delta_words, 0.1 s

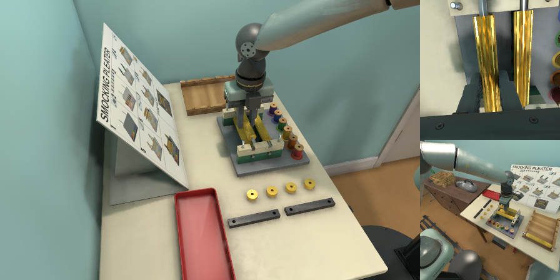R 88 519 582, 0 100 0, 98 0 22, 21. Camera 612, -1 71 71, 100 1 0

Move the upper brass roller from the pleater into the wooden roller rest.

R left 3 up 35 away 8 tipaway 0 close 21
